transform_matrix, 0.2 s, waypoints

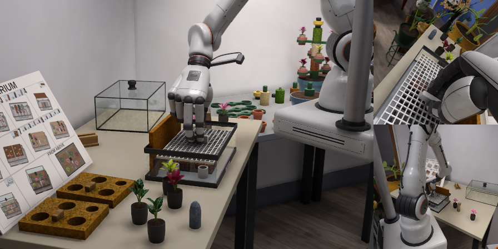R 269 410 92, -1 2 -100, -52 85 2, 6, tips 21 53 177, 34 80 178, 9 80 178, -15 60 79, -31 59 72. Base. Camera -673 1294 526, 71 -64 -30, -67 -75 0
matrix: -0.853 -0.523 -0.008 0.269 -0.523 0.852 0.022 0.410 -0.004 0.023 -1.000 0.092; gripper: 0.006; thumb: 0.021 0.053 0.177; index: 0.034 0.080 0.178; middle: 0.009 0.080 0.178; ring: -0.015 0.060 0.079; little: -0.031 0.059 0.072
base: 0.000 0.000 0.000

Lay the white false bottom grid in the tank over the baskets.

matrix: -0.853 -0.522 -0.004 0.269 -0.521 0.853 0.019 0.410 -0.007 0.018 -1.000 0.087; gripper: 0.000; thumb: 0.024 0.079 0.167; index: 0.031 0.067 0.174; middle: 0.008 0.069 0.173; ring: -0.015 0.061 0.079; little: -0.030 0.059 0.072
